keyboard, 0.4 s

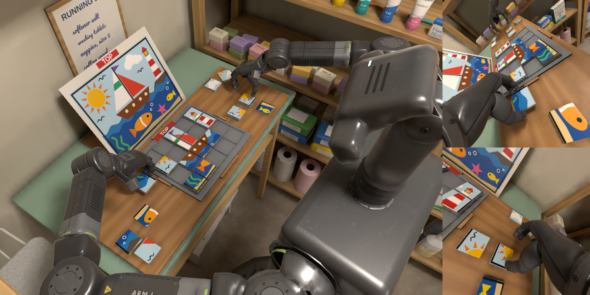R 90 844 894, 0 100 0, -80 0 60, 60, tips 15 9 125, 24 84 126, 7 84 126, -10 41 63, -22 40 56. L -230 849 515, 0 100 0, -52 0 -85, 48, tips 15 -15 124, 24 -78 126, 6 -78 125, -9 -40 62, -21 -40 56. Base. Camera 911, 1 80 60, 100 -1 0

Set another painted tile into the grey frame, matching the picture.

R> a14 r4 w25 e6 ring 0 0 1 little 0 0 1 L> d17 r10 w4 k1 q28 x15 ring 0 0 -3 little 0 0 -2
